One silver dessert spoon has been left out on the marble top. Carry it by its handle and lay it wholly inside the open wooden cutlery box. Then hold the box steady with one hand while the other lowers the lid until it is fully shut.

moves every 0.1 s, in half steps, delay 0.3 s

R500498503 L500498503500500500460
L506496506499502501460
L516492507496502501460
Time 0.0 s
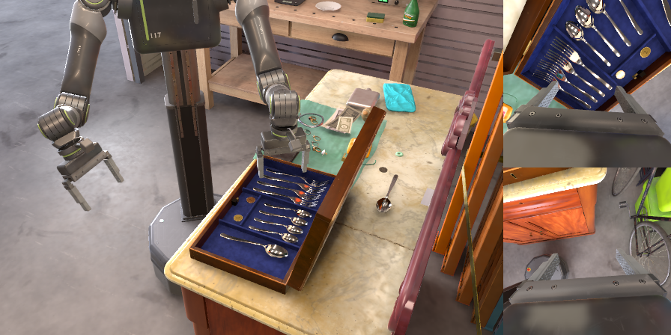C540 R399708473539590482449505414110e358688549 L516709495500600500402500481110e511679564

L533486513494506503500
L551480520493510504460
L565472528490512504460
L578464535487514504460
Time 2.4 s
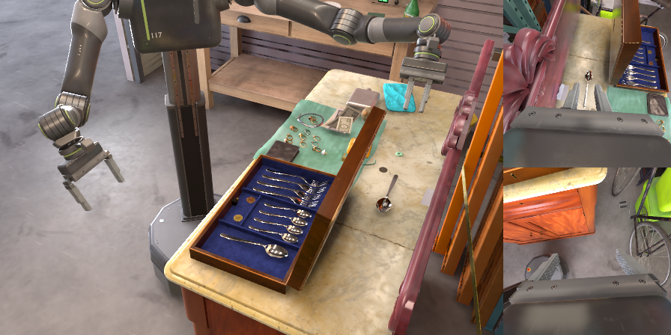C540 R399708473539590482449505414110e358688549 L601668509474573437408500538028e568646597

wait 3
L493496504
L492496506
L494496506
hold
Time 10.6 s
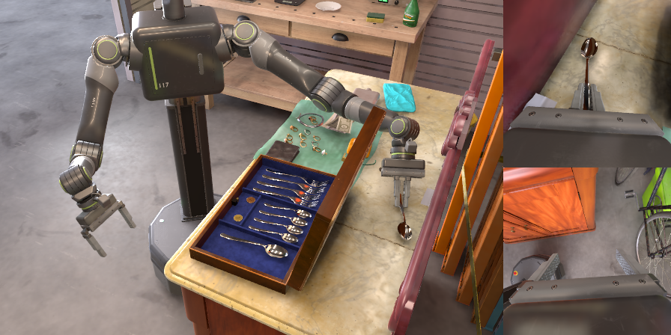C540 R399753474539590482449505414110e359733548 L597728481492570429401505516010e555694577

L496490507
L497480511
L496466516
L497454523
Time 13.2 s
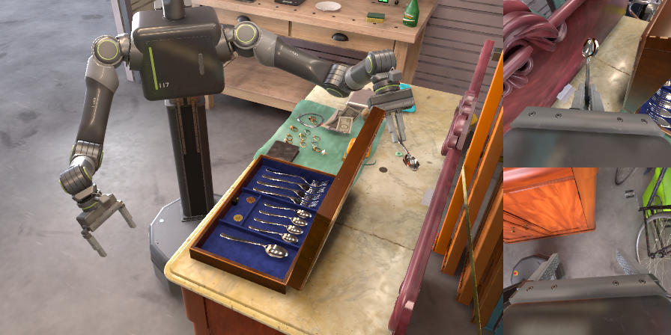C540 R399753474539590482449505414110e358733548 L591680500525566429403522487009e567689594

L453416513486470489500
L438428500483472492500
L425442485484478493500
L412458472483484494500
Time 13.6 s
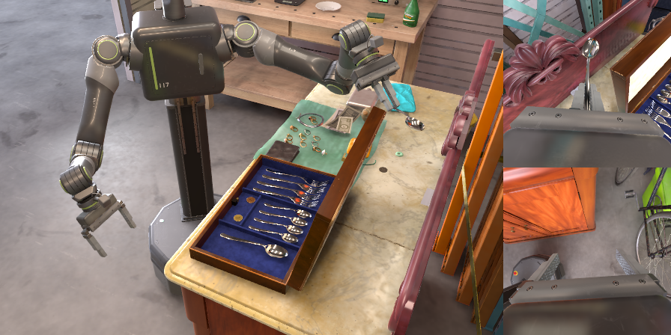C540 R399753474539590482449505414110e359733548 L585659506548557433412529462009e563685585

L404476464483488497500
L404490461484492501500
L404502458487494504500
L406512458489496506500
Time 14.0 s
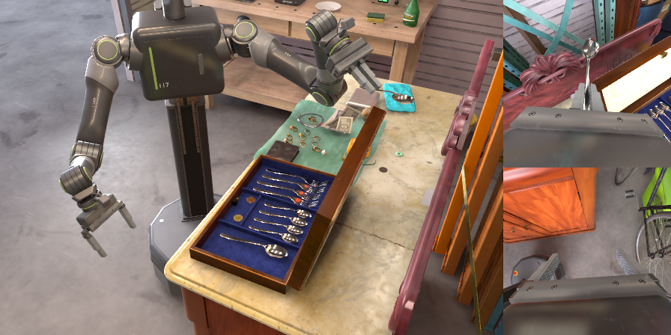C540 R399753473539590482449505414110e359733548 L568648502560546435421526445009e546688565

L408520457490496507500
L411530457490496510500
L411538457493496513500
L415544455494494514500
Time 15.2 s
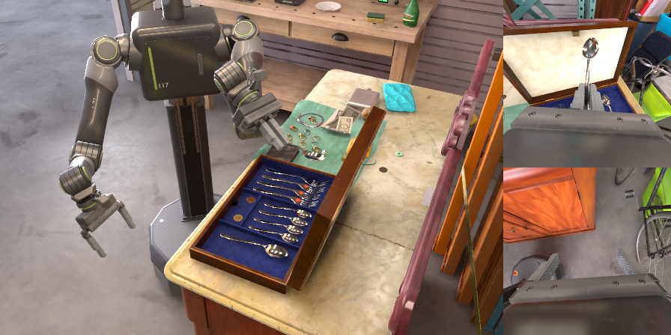C540 R398753473539590482449505414110e359733549 L512672469558552438428497430009e489701547

L453574448497492517500
L453576451496494518500
L450578456494496520500
L452580461496496521500
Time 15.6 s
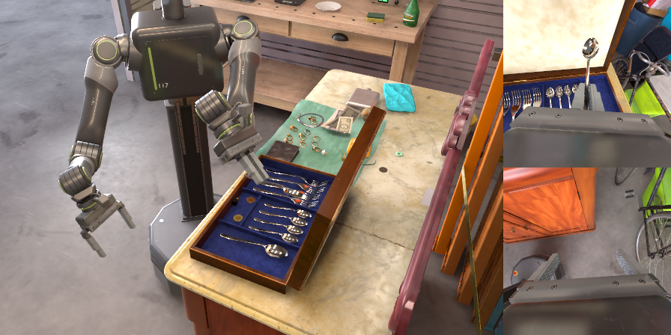C540 R398753473539590482449505414110e359733549 L500689456555559441435487425009e481698547

L456578470496496518500
L466574480496496516500
L479566490497498511500
L492554497499500507500
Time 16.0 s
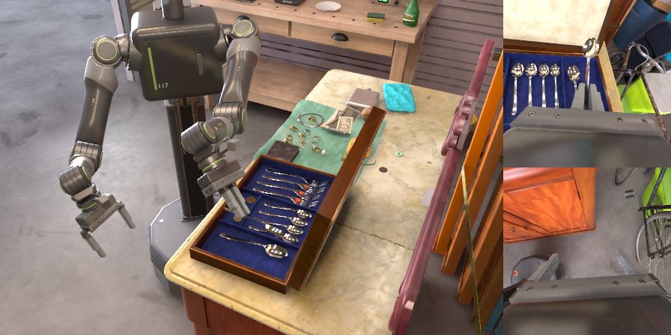C540 R398753473539590482449505414110e359733549 L488707445549565442441476423009e476693546

L500542503
L503528506
L501518507
L501508507
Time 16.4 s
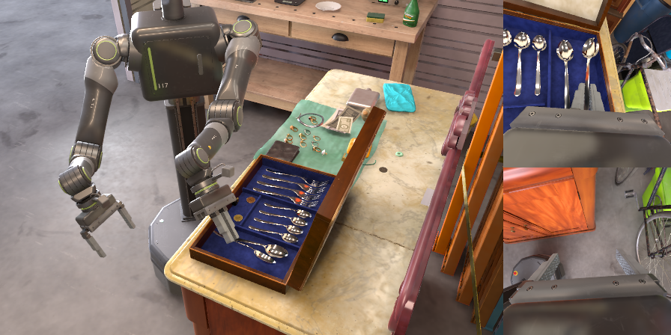C540 R398753473540590482449505414110e359733549 L483721442545568442444471423009e475693546

L504502507500500500513
L504498507
hold
hold
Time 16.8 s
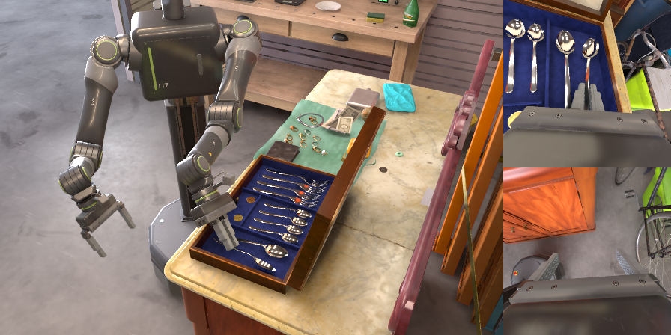C540 R398753473540590482449505414110e359733549 L483725442545568442444471423009e475694546

hold
hold
hold
hold
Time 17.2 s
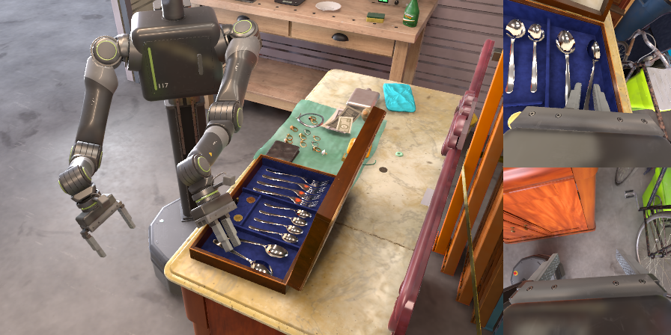C540 R398753473540590482449505414110e359733549 L484725442545568442444471423022e475694546

hold
hold
L506498508
L509498508
L509498508
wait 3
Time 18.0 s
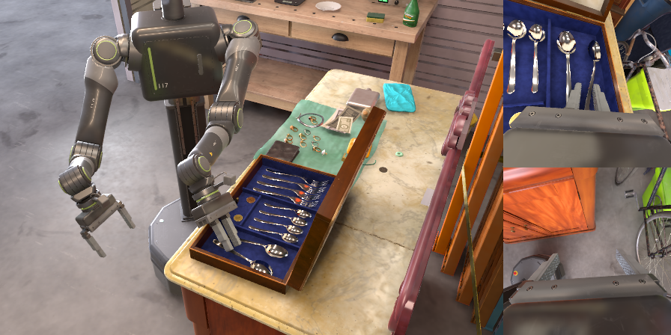C540 R398753473540590482449505414110e359733549 L484725442545568442444471423022e475695547

R501498501500500500460 L501494507
R501498501500500500460 L501486507
R501498504500500500460 L500472506
R503496503500500500460 L503460506499500499540
R508492500499500499460 L509452506501504496540
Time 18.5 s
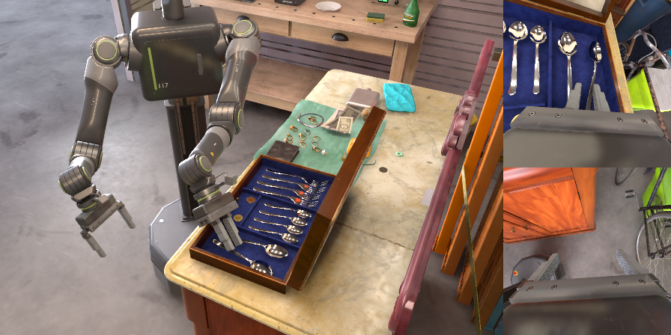C540 R399753473540590482449505414110e359733548 L484724443545568442444471423022e475695547

R518486496497500497460 L518448504504508493540
R537476489496498496460 L535448501507512487540
R555464481493498493460 L548452500510516484540
R569456476493496490460 L554452500513520482540
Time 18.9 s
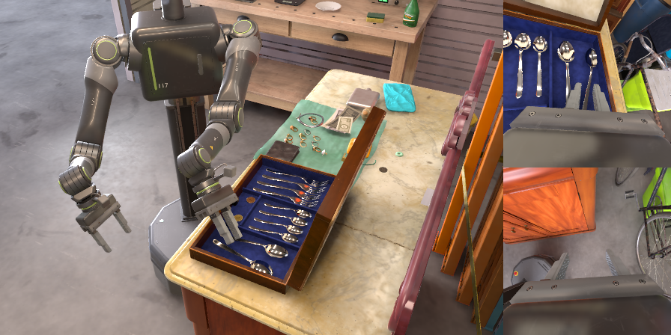C540 R400752473540590481449505414067e360732548 L485716443545567441441473424022e476693546

R575450473491496489469 L557450500514522477538
R578448473490496487500 L554448500513524476500
R576448474490498487500 L551446503514524477500
R578446476490498487500 L548446505514524477500
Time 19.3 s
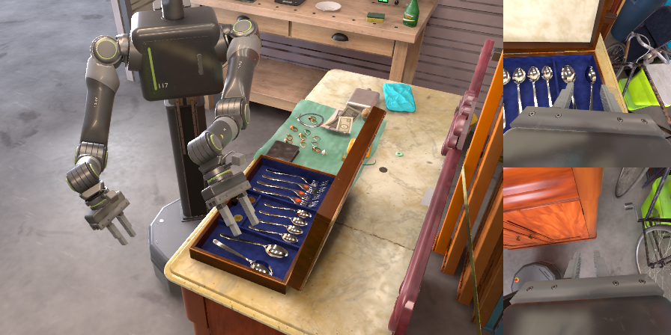C540 R412744468546586478452504413009e369728542 L495705441546566441429488431065e483689544

R578446476490496487500 L547446507514524477500
R578448476490496487500 L547450507514522477500
R579450477490498487500 L542450505514522477500
R581454478491498489500 L537450508514524477500
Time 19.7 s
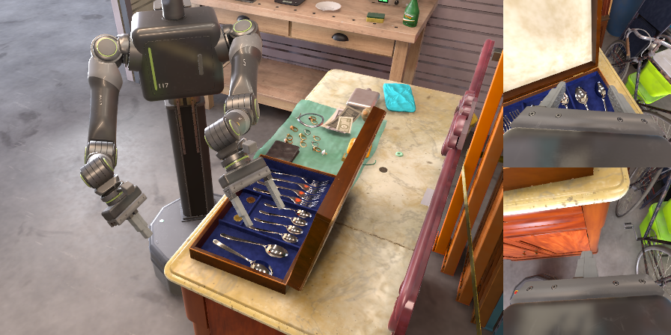C540 R429733461555579473454502411000e379722537 L506694441547564439417509445082e490685543

R576462480491498489500 L533448510514524477500
R565478483493498490500 L530446513514522474500
R549496487496498493500 L524444515514522474500
R532506490 L520442517515522476500
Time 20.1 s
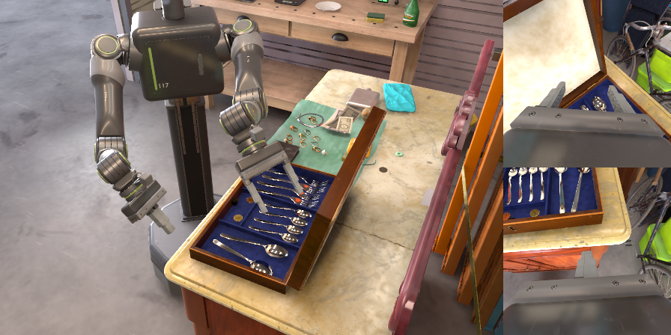C540 R447723455562572470456501410000e389715533 L515683441547563438412529463082e495679542

R520512494499500499500 L518440518515522476500
R513510496 L518440521513522476500
R510506499 L523448523513522476500
R508502500 L530456518514522477500
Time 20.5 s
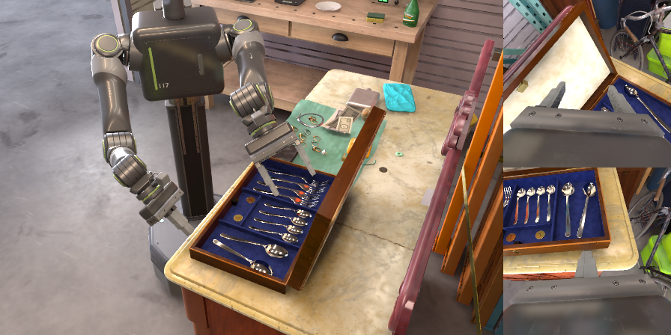C540 R457723452566569469457500410000e395711533 L521670444548561437414549483082e499674542

R507500501 L538468513515522479500
R506498500 L552484507515524479500
R506498500 L564498501515524479500
L566508498514520483500
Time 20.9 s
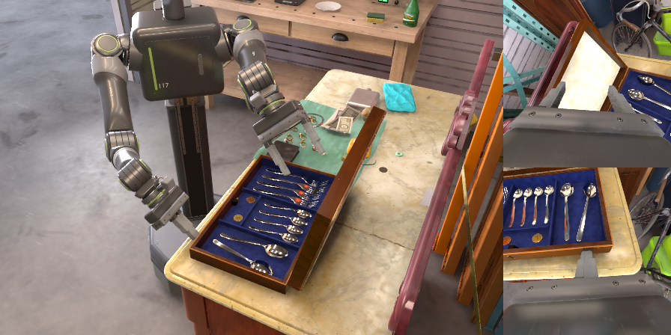C540 R460725451566568469457500410000e396710532 L527660447547560435424564503082e504670542

R507496501 L562512500511518486500
L547510501508512491500
R506496503 L530508501504506496500
L511502503
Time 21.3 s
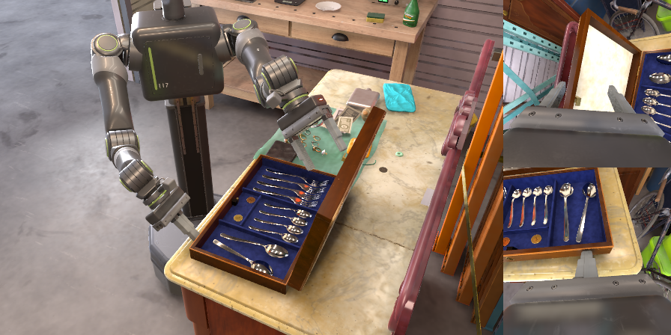C540 R460725450566569469457500410000e396709532 L540660446545560434436573523082e512668544

hold
L496496504
R497498503 L497498506
hold
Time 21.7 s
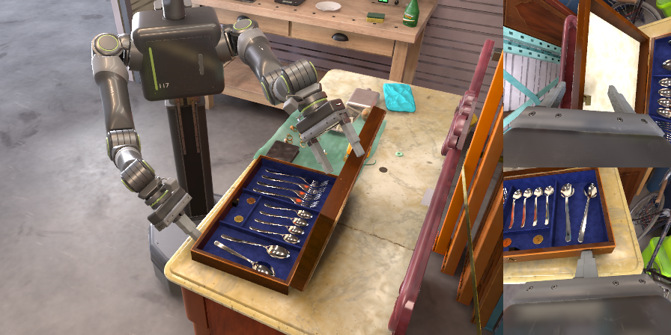C540 R461724450566569469457500410000e397709532 L547662446544561434439574528082e514667545

L500502503
R499498504 L503504497
L507510490
R500498503 L508516486
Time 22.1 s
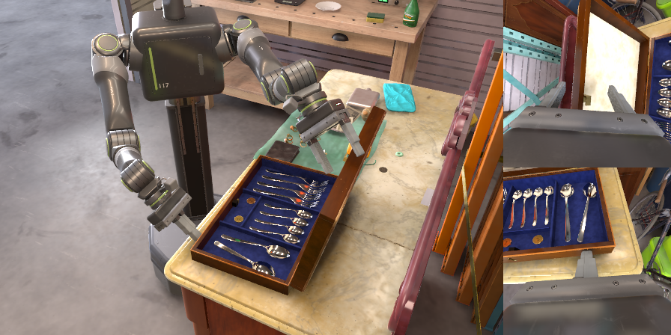C540 R461724450566568469457500410000e397709532 L547662446544561434439574528082e514667545

L504522487501498499500
R500498503 L497522492
R500498503 L483514503500498500500
L468506516501498501500
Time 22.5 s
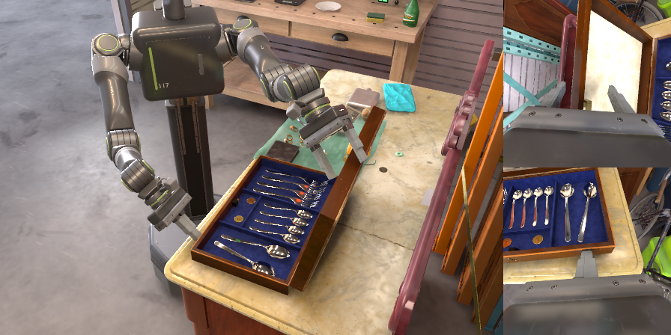C540 R461724450566569469457500410000e397709532 L549665442544561434439574528082e513662544

L448500527504498501500
L432502534507496504500
L424508537509496506500
L418514540511496506500
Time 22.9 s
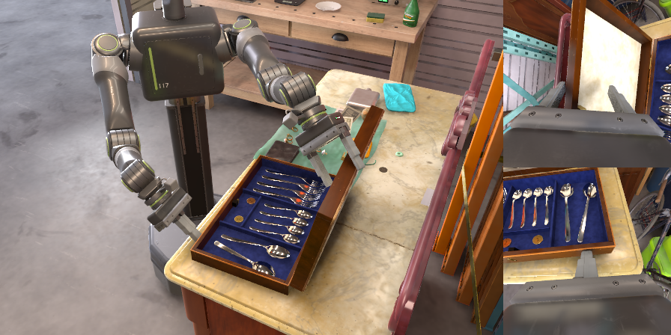C540 R461724450566569469457500410000e397709532 L544666443546561435439574527083e510667544

R501500501 L417522541513494507500
L418526540513494510500
L420528539514494508500
L420520539511494506500
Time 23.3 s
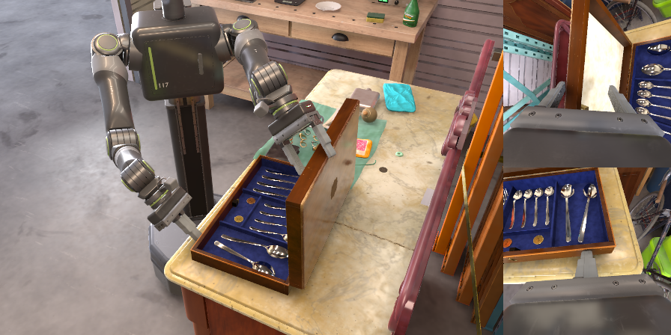C540 R461724450566568469457500410000e397709532 L527664451547564439438573528083e502674542

L421524540511494506500
L429536540511492506500
L439550536510494504500
L445562530507494504500
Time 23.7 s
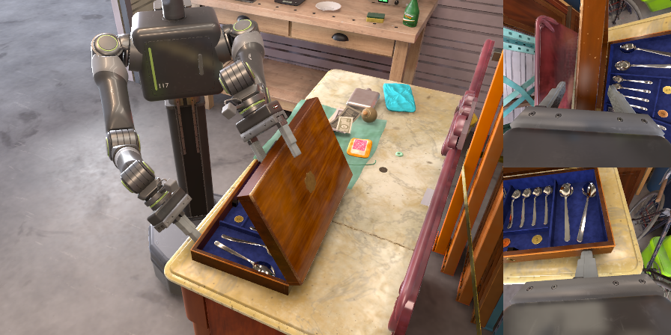C540 R461725450566569469457500410000e397709532 L509670458547571448433567531082e492680542

L452572526507494504500
L458576523508496503500
R503498503 L463574520508496503500
L469572517507496504500
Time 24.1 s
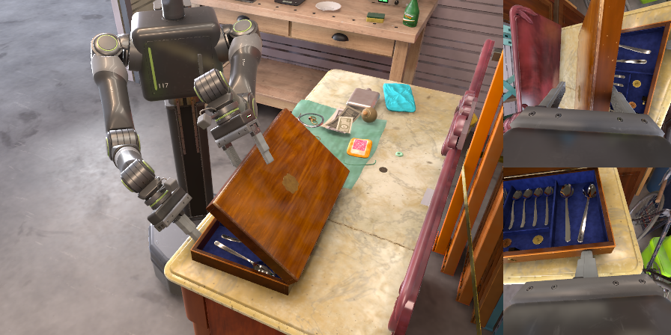C540 R461724450566568469457500410000e397709532 L496682465547576455429563532082e483690544

L475564514506496503500
L482556513506498503500
L486548511506498503500
L490540510
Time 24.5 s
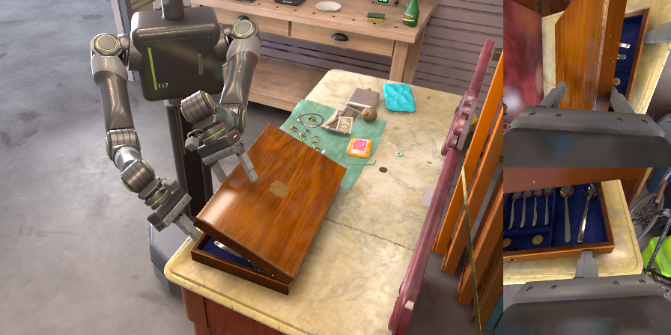C540 R461724450566568469457500410000e397709532 L488699468547579461427560533082e476700548

L492530509501498501500
L494522509503498503500
L496514507
L493510507
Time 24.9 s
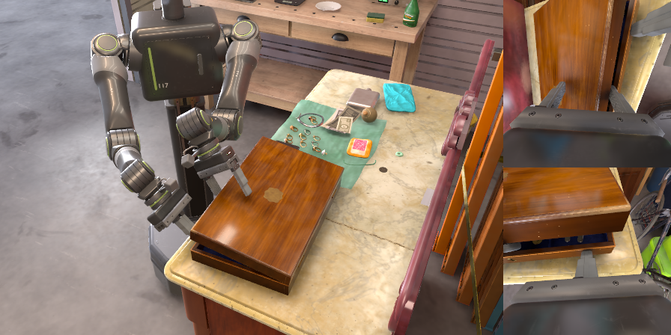C540 R461724450566569469457500410000e397709532 L484710470547581464426558534082e474705551

L493504507
L494502509
L496502507
L494502506
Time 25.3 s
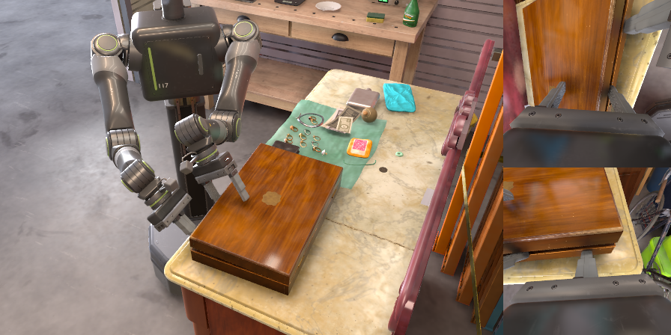C540 R461724450566569469457500410000e397709532 L482713471546582465425557534082e472706551

R504498501 L493504507
L493508507
L494510509
L496512507
